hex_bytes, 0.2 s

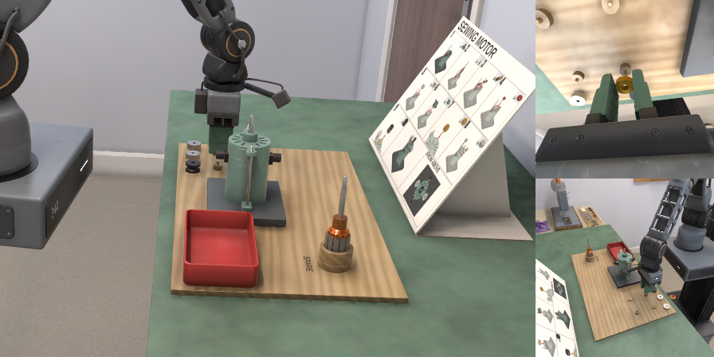R -36 552 1450, 0 100 0, 7 0 -100, 21. Base. Camera 1409, 3 39 92, 100 -8 0

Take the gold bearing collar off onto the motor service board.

80380881F800800800DA0800800800
